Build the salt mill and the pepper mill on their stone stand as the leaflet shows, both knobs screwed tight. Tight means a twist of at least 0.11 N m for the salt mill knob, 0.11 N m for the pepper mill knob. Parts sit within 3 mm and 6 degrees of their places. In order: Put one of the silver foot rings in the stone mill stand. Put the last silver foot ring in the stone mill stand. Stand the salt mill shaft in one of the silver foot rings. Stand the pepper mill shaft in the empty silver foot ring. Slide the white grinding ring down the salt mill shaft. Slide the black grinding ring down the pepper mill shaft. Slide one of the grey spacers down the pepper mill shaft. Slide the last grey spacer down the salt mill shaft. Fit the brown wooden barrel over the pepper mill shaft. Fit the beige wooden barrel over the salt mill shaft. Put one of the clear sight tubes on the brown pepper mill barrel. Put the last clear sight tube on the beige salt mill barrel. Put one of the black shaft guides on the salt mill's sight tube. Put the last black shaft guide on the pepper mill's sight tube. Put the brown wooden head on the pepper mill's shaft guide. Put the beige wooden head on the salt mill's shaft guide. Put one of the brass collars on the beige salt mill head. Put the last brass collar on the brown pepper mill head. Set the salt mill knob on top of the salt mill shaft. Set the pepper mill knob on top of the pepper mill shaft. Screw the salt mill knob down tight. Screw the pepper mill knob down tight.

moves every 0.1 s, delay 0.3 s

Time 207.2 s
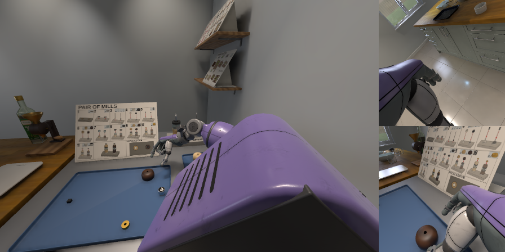C523 R467594372453576456432500573044t516506624i515587625m506543574r490540566e565564330 L409555123500600500596500471096t515512623i521394624m504394625r487393622e475564106 E427524

hold
hold
hold
R498503499
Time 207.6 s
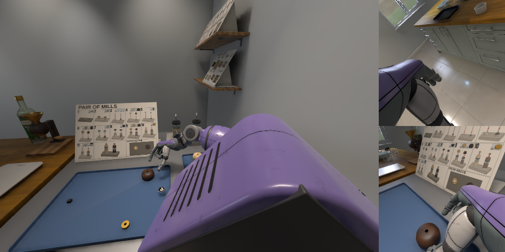C523 R464598371452576457434500575044t516506624i515587625m506543574r490540566e565563330 L409555123500600500596500471096t515512623i521394624m504394625r487393622e475564106 E427524

R495507497
R491512494
R488516492501501500500
R489517492
R492514493
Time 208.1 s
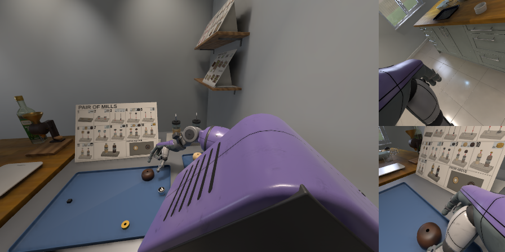C523 R463600370452576457434500575044t516506624i515587625m506543574r490540566e564563331 L409555123500600500596500471096t515512623i521394624m504394625r487393622e475564106 E427524

R494509495
R496506497
hold
hold
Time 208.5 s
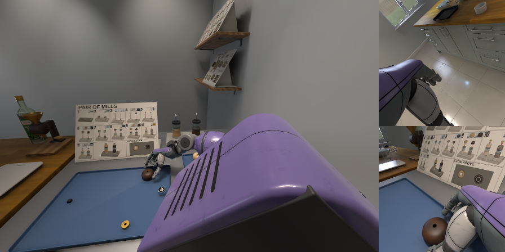C523 R459606367451577458435500576044t516506624i515587625m506543574r490540566e563564332 L409555123500600500596500471096t515512623i521394624m504394625r487393622e475564106 E427524

hold
Rt500506500i500494500
R500500500500499500500t500511500i500489500
Rt500505500i500495500
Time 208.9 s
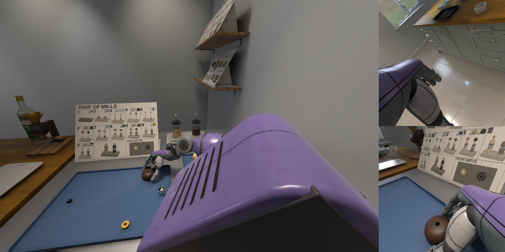C523 R458608366451577458435500576044t516506624i515587625m506543574r490540566e562564332 L409555123500600500596500471096t515512623i521394624m504394625r487393622e475564106 E427524

R500500500500500500500t499500500
Rt500499500i500499500
Rt500506500i500492500m500500499r500500499
Rt501512499i501486499m500500497r500500497
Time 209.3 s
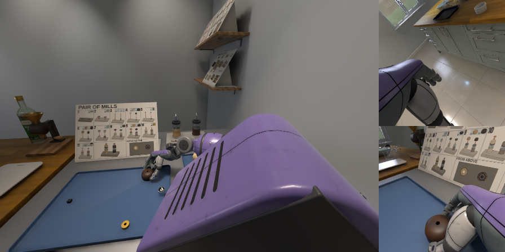C523 R458608366452577458434500575034t516513624i515580625m506543574r490540566e562564332 L409555123500600500596500471096t515512623i521394624m504394625r487393622e475564106 E427524

Rt501514499i501485498
Rm500500497r500500497
Rt501516498i501485497m500500497r500500497
Rm500500497
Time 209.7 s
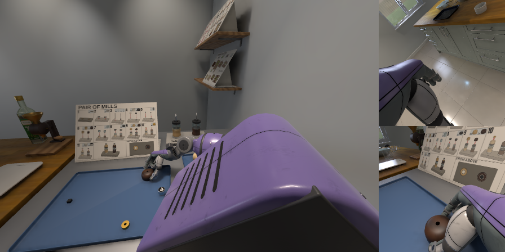C523 R458608366451577458434500575031t515514624i515577626m506543571r490540563e562564332 L409555123500600500596500471096t515512623i521394624m504394625r487393622e475564106 E427524

R500499500m500500497r500500497
R500495500m500500497r500501497
R500490500
R500488500m500500497r500501498
R502488502
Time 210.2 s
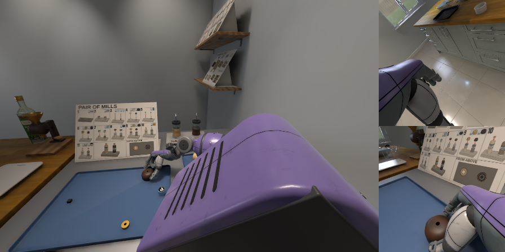C523 R458607366452577458434500575031t515514624i515576625m506544567r490541559e562564332 L409555123500600500596500471096t515512623i521394624m504394625r487393622e475564106 E427524

R507488508500501500500t500516498m500501498r500501498
R513487515
R520485523500504500500e505499497
R525482529500507500500e507498496
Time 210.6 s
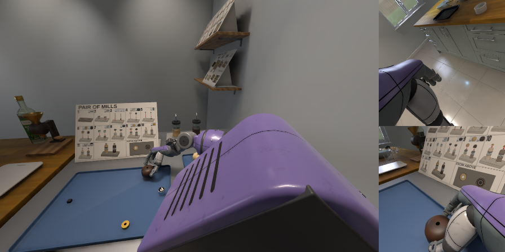C523 R459602368451577458435500576031t515514624i515576625m506544564r490542557e563563332 L409555123500600500596500471096t515512623i521394624m504394625r487393622e475564106 E427524

R529481533500511500500e508498495
R531481535500514500500t502515498m500501499r500501500e509498494
R531480534500517500500e509495495
R527482530500518500500
